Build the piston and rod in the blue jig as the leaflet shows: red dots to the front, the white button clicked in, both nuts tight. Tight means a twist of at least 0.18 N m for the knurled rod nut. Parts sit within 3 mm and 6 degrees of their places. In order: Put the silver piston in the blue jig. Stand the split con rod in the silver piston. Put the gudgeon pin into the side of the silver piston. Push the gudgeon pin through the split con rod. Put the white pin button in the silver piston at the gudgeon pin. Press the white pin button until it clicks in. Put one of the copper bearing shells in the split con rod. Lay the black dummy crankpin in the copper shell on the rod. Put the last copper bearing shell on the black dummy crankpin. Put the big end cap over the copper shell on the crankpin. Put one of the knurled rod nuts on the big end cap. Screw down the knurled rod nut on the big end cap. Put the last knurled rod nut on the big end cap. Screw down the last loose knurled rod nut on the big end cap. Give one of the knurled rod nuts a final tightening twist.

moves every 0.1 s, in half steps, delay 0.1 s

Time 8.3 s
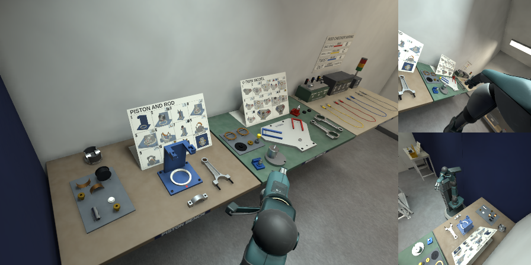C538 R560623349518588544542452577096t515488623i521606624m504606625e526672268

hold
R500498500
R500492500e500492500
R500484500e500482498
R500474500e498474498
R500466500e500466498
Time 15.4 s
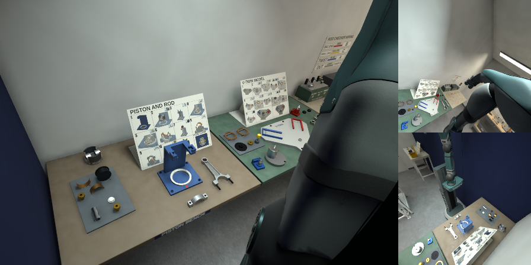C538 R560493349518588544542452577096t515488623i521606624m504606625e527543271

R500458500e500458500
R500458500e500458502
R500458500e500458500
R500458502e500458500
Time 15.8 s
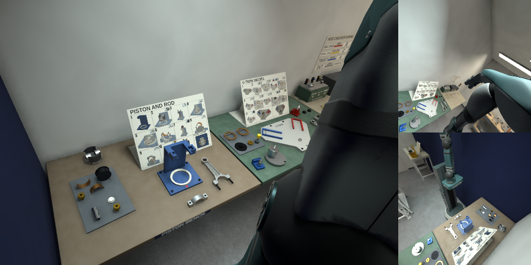C538 R560484349518588544542452577096t515488623i521606624m504606625e527534271

R500458500e498458498
R500462500e496458494
R500468500e493460485
R500476500e493468485
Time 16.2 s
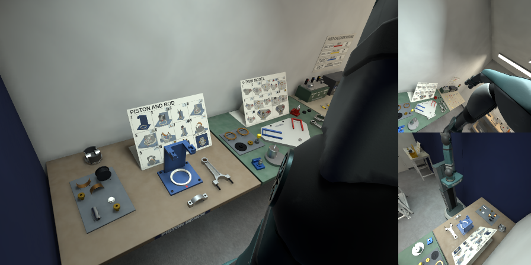C538 R560476349518588544542452577096t515488623i521606624m504606625e526525269

R500484500e497480492
R500490500e500492500
R500496500
hold
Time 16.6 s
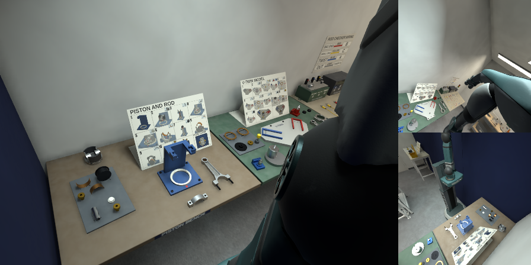C538 R560474349518588544542452577096t515488623i521606624m504606625e526523268

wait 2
Ri499500500m500496500
Ri497500500m500476497
Ri496500500m501450480
Ri495500500m502447456
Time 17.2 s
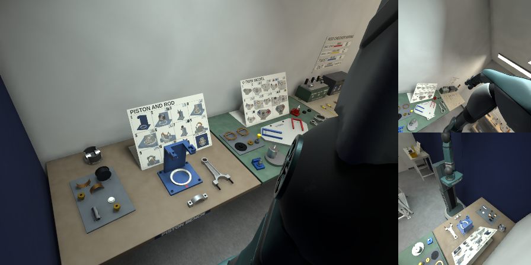C538 R560474349518588544542452577094t515488623i519606624m504588624e526523268

Rm501468458
Rm501489475
hold
Rm501499495
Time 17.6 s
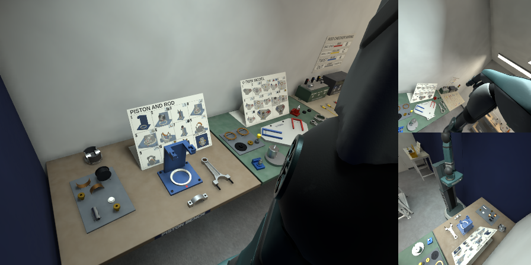C538 R560474349518588544542452577072t515488623i515605624m506544579e526523268

hold
hold
hold
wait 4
R516512523496502500500
